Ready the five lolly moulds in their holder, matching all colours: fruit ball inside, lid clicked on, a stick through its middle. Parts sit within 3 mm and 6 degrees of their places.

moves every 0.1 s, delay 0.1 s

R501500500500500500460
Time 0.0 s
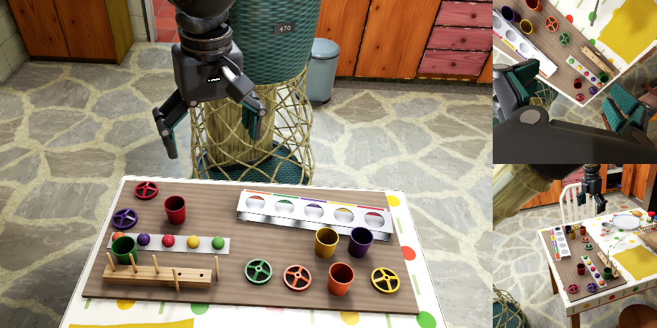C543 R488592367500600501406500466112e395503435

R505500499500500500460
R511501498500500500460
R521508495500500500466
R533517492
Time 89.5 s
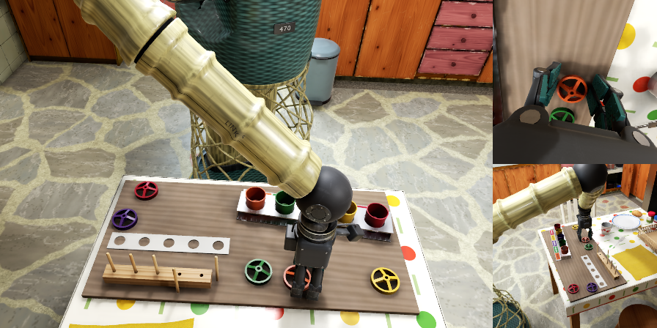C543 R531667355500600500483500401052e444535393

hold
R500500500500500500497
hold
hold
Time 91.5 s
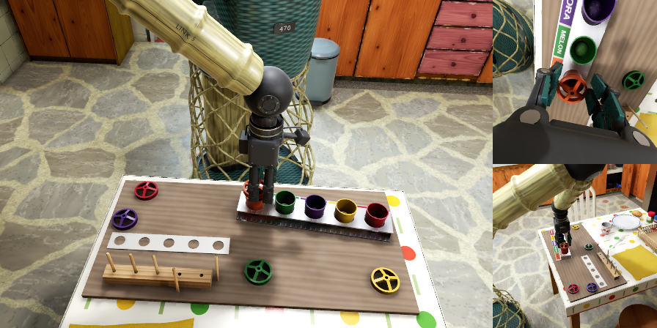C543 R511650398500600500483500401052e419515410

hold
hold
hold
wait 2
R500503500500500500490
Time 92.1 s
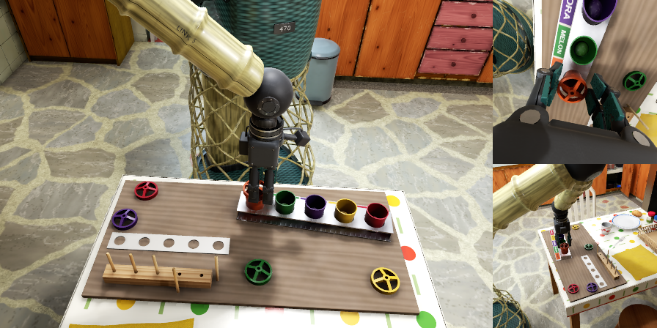C543 R511650398500600500483500401052e419515410

R501507500500500500490
R501508500500500500490
R501506500
R500505501
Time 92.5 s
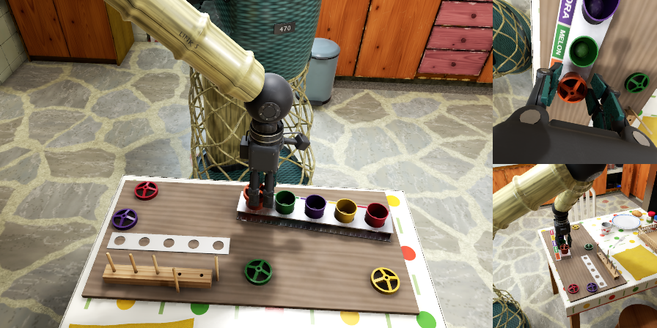C543 R512653398500600500483500401052e421516408

R500505501
R500505500
R500506500e501505497
R500506500e501505497
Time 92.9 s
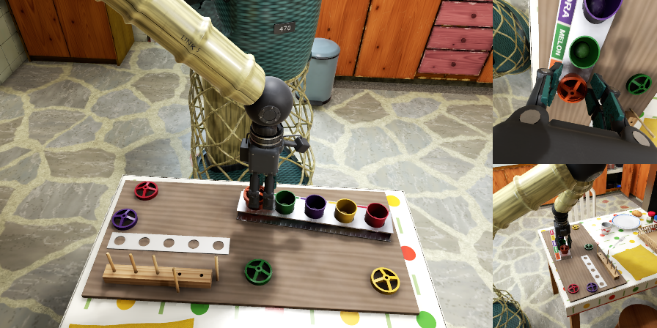C543 R512654398500600500483500401050e422517408

R500507500500500500490e501504497
R499506500500500500490
R499506500500500500490
hold
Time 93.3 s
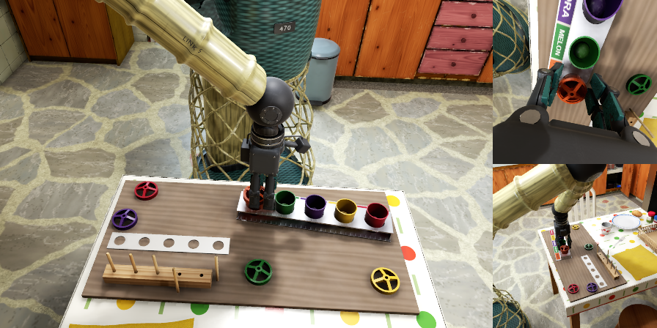C543 R512654398499600500483500401050e422517407

hold
hold
hold
hold
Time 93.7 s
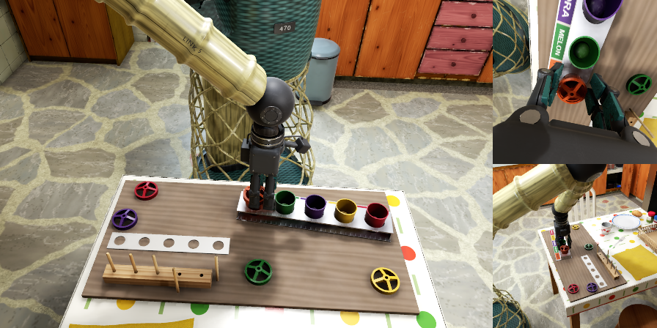C543 R512654398499600500483500401050e422517407

R499502500
R499498501
R499494501
R500490501
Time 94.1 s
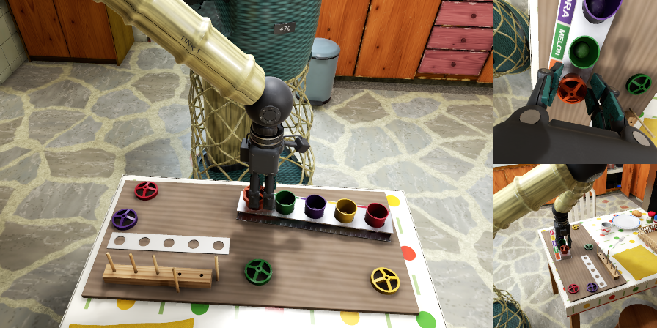C543 R511653398500600500483500401050e421516408

R500491500
R500495500
R500498500
hold
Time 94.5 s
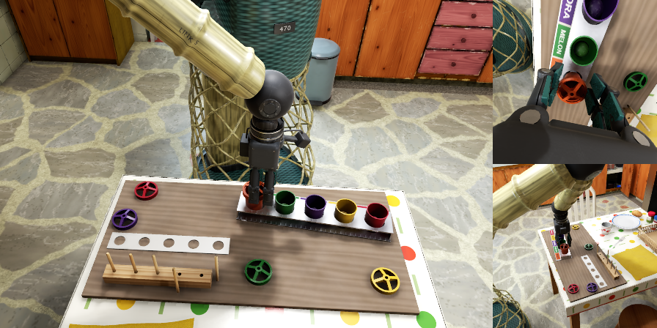C543 R511651398500600500483500401050e421515409

hold
hold
hold
R501502500
R502505501
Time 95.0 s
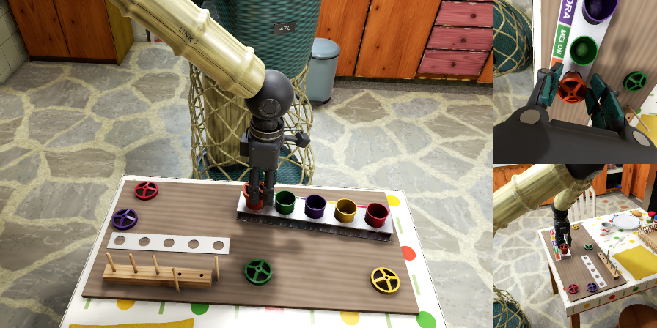C543 R511651398500600500483500401050e421515409

R502507501e502506496
R501507500e501506496
R500505500
R501503500
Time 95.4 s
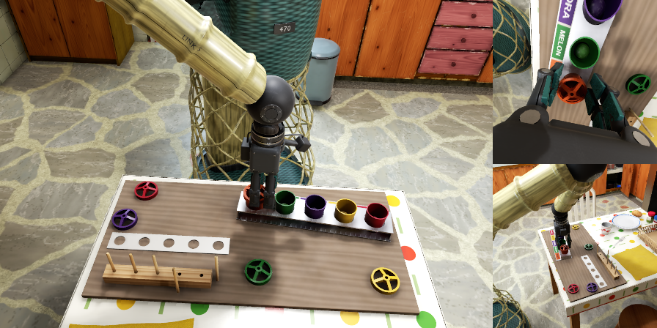C543 R512654398500600500483500401050e422517407

R501502501
hold
hold
R500501500500500499513
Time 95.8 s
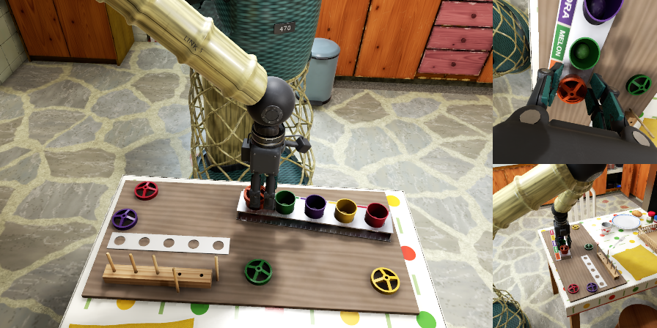C543 R512654399500600500483500401050e423517407

hold
hold
hold
hold
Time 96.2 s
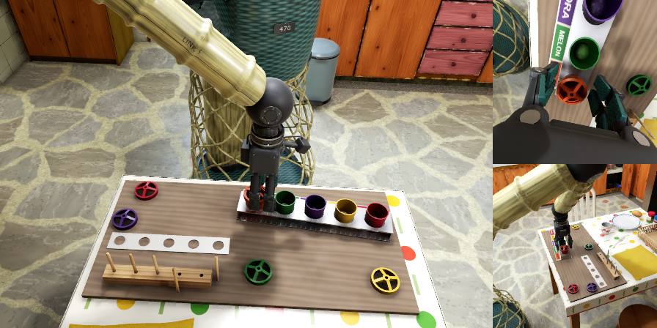C543 R512655399500600500483500401063e422517407

hold
R500492500
R500483499
R500473495
R500470488e487492511
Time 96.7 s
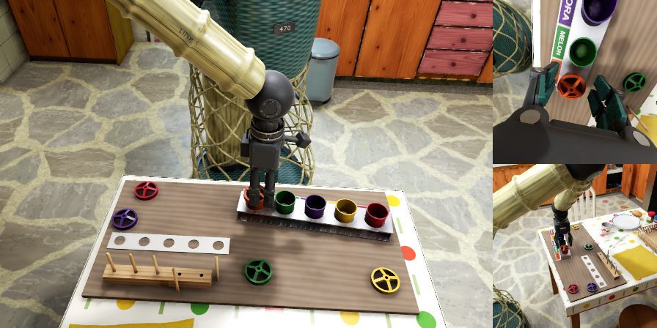C543 R512648398500600500483500401063e419514410

R501483476e492501503
R501501466500500501506e501511493
R502513458
R502518454500500500500
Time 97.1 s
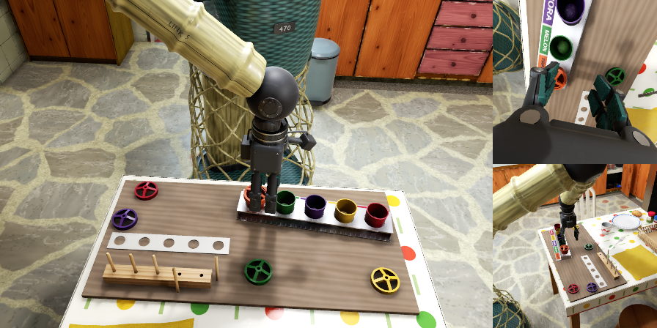C543 R512646383500600500483500401070e419517409

R501520454
R501521455e510521485
R501521459e509522486
R501520467e509518488
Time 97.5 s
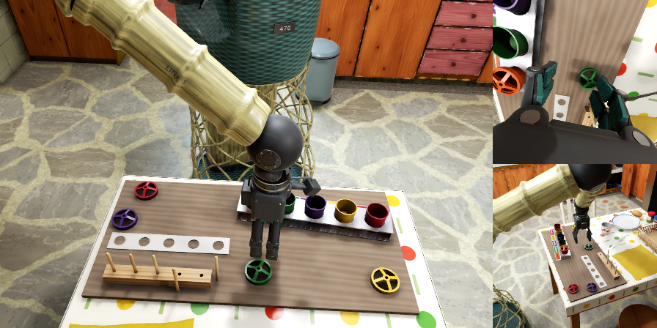C543 R512655364500600501483501401069e423526402

R501515480
R501510492
R500506498
hold
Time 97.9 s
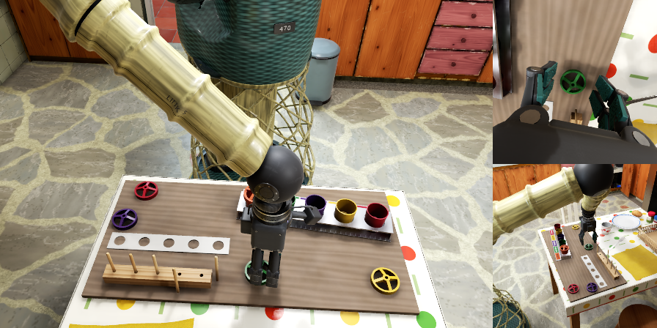C543 R512660358500600500483500401069e426530400

hold
hold
hold
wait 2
R501505501
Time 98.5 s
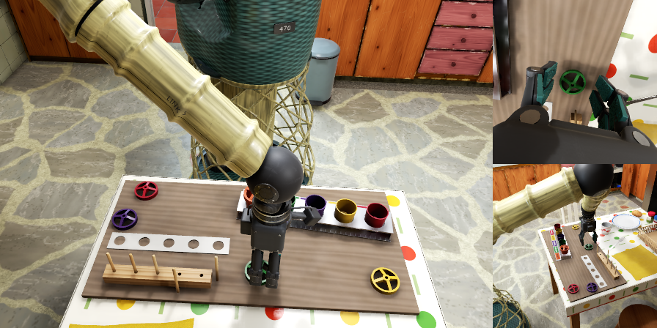C543 R512660358500600500483500401069e426530400

R501511501
R501514500
R500513500
R500508501
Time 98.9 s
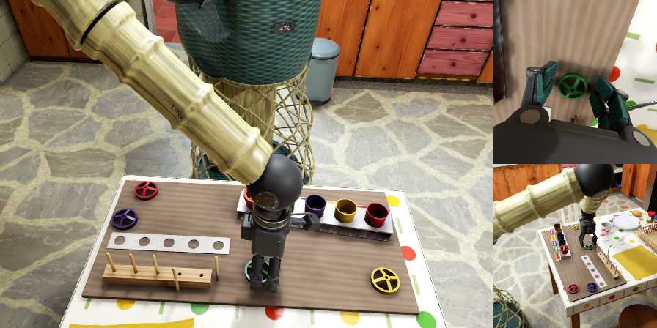C543 R512666358500600500483500401069e428532398

R500504500
hold
hold
R500499500500500500481
hold
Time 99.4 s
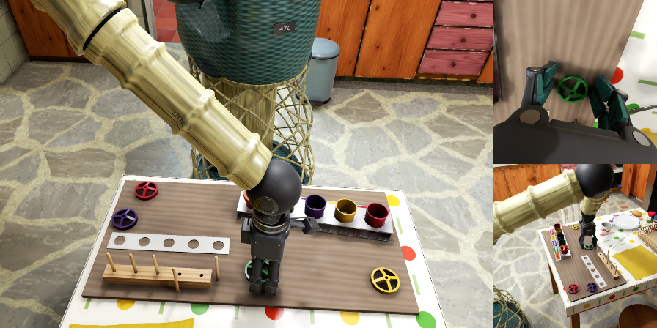C543 R512667358500600500483500401069e428532398

hold
hold
hold
hold
R501491502500500500496e496499502
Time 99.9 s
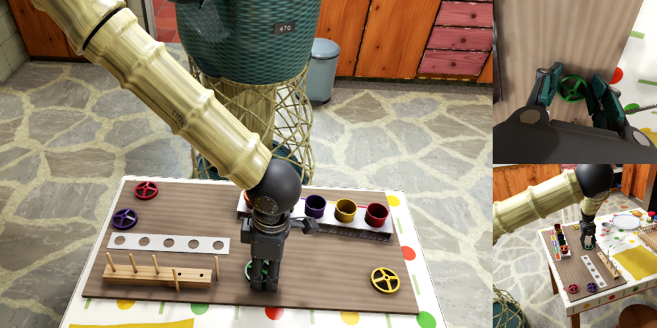C543 R512667358500600500483500401053e428532398

R502482505e492494505
R506472516
R511468529
R516472539
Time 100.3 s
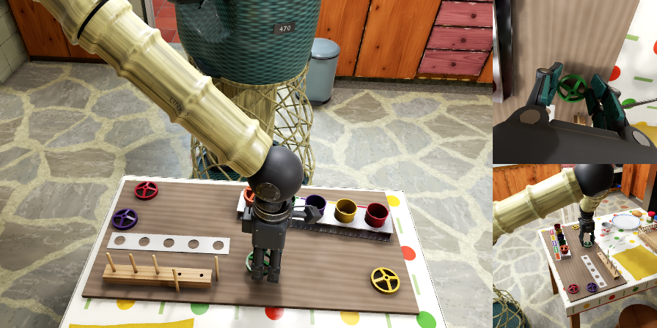C543 R514658363500600500483500401053e426525402

R518479545e506480508
R518485548e509483506
R518489548e513483505
R517493543e516486504
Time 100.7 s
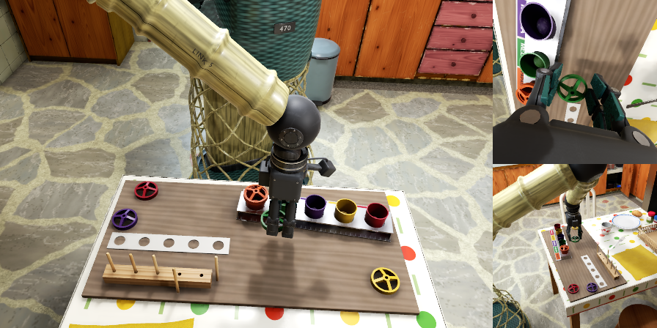C543 R522649383500600499483499401053e430516405

R515498536e515492501
R509503522e511497499
R503507509
R501506502
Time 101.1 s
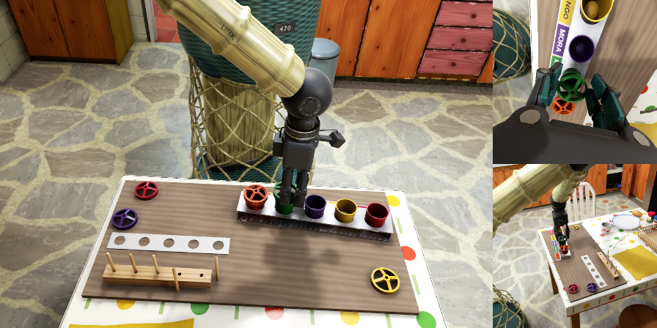C543 R527649396500600500483500401053e436514405

R501503500
hold
hold
hold
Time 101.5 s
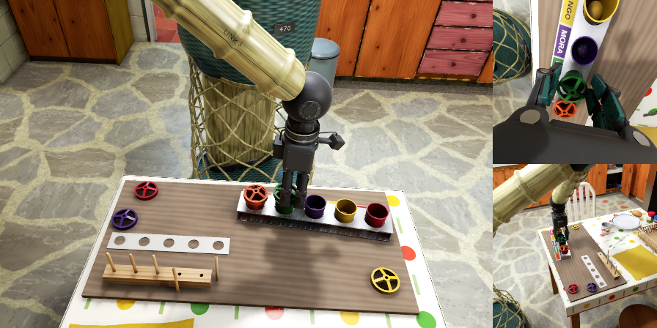C543 R527650396500600500483500401053e436514404

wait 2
R500503500500500500490
R500507500
R500508500
R500507500
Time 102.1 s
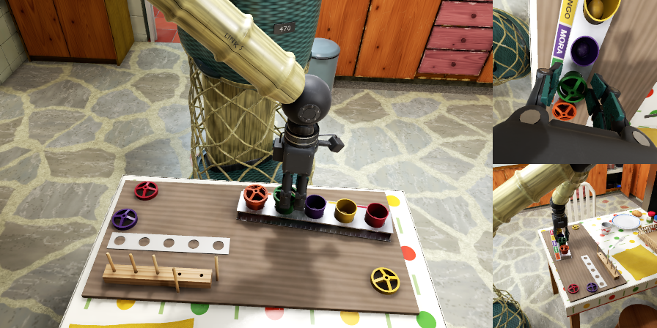C543 R527652396500600500483500401052e437515404

R500505500
R500504500
R500505500
R500506501
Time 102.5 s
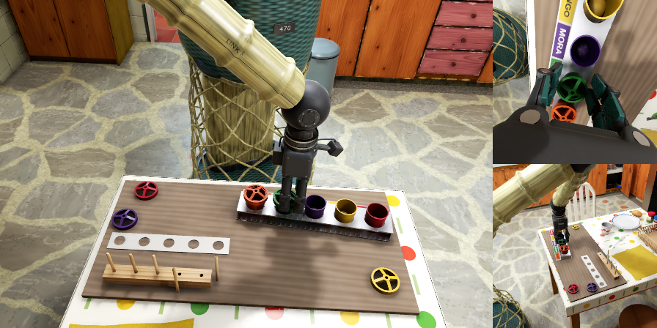C543 R527654396500600500483500401052e438516403

R500507500
R500507500
hold
hold
hold
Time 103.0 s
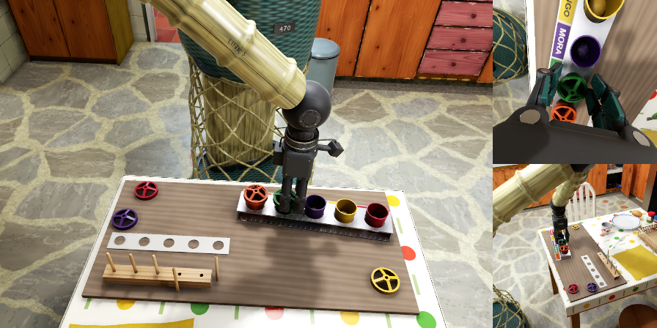C543 R527654396499600500483500401052e439516403

R500503500
R500499500
R500494500e493501501
R500490501e493498503
R500491501
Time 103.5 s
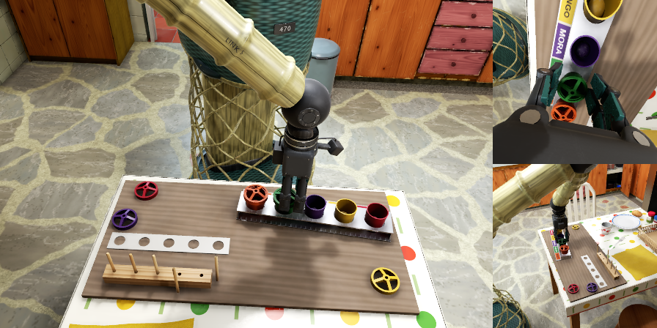C543 R527652396500600500483500401052e437515404

R500495500
R500498500
hold
hold
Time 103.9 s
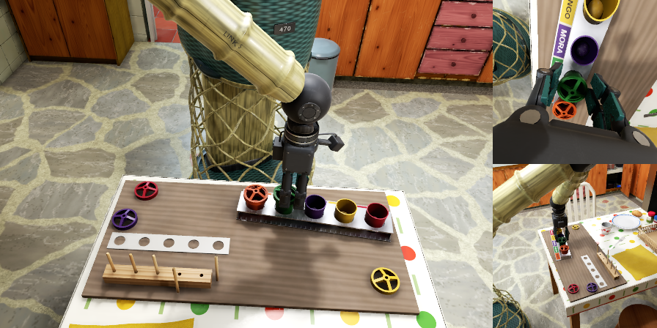C543 R527651396500600500483500401052e436515404

hold
hold
R501502500
R501505500
R500507500
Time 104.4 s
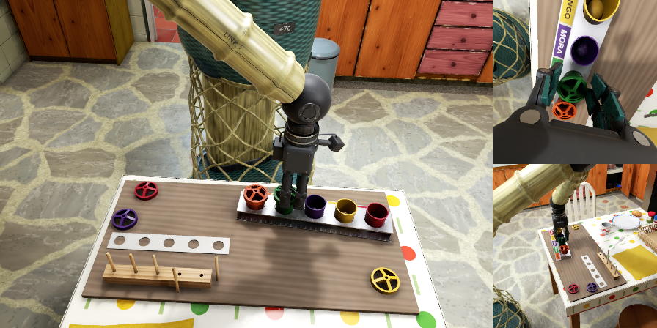C543 R527652396500600500483500401052e437515404

R500507500
R500505500
R500503500
hold
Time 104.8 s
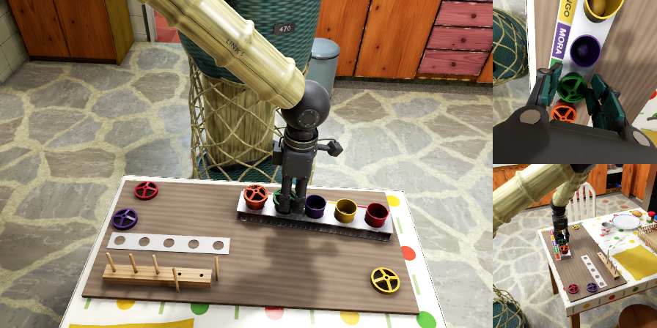C543 R527654396500600500483500401052e438516403

R501501501
hold
hold
R500501500500500499511
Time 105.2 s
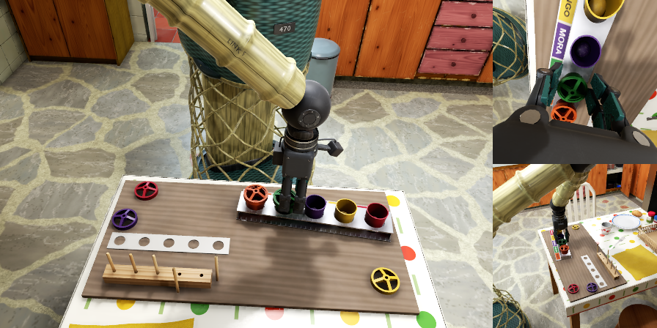C543 R527654396499600500483500401052e439516403

hold
hold
hold
hold
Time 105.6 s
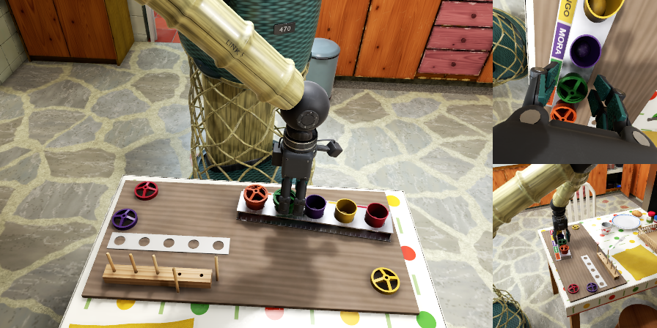C543 R527654396500600500483500401063e438516403

hold
R499492500
R495483500e487494506
R480479499e471493512
R465480498e457494517
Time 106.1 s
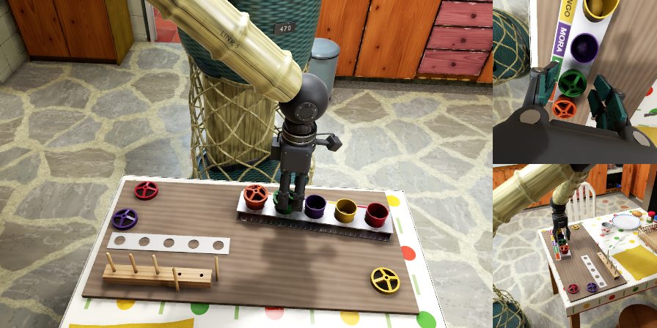C543 R523649395500600500483500401063e431513406

R455489498e450500518
R450498497500500501506e449505518
R448504496e450509519
R448506496e450511521
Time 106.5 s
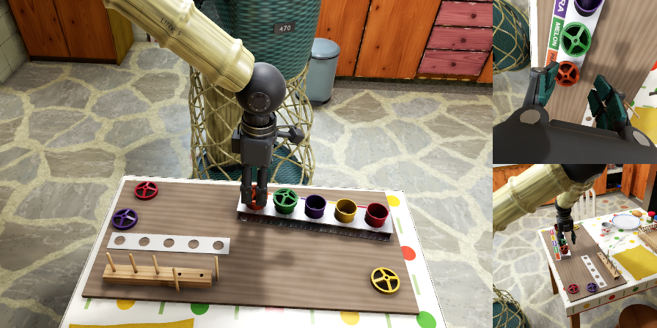C543 R502646394501600500483500401069e408515415

R448506497e450513523
R448505497e450515526
R448505496e450516529
R448506496e453520530
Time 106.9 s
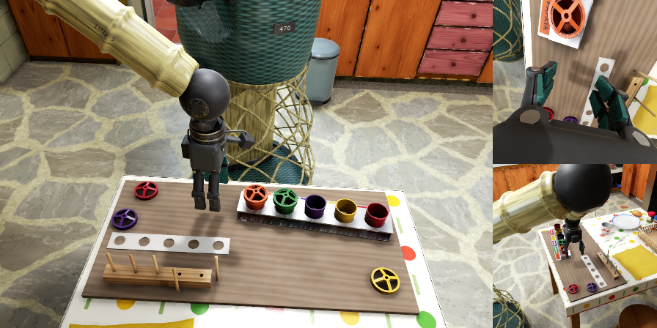C543 R479649393501600500483500401069e385523427

R447507496e453523533
R447507496e455525535
R450508496e460525534
R454509497e464526533
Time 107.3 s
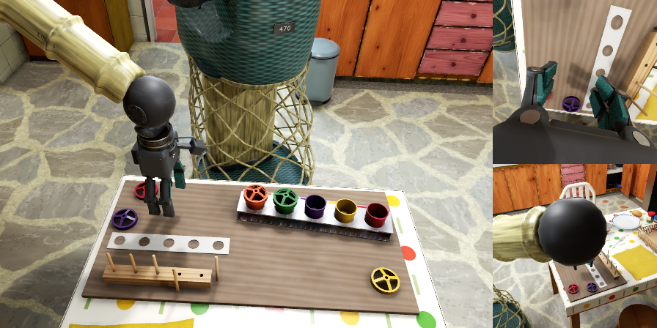C543 R456652392501600500483500401069e365535443

R458512497
R463515497e485507520
R474514498e499491508
R487511499e506486498
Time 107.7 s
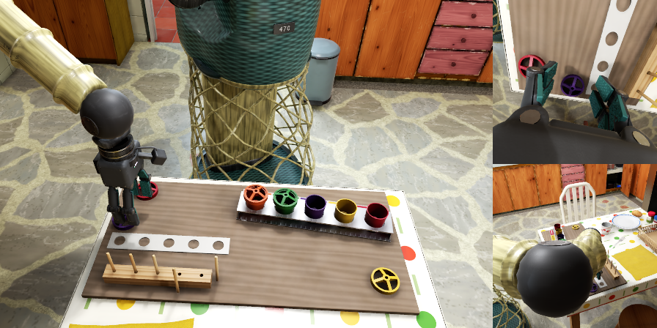C543 R441658391501600500483500401069e357539453

R496507500e508487494
Re509487494
R500500500e510484495
Re510484495
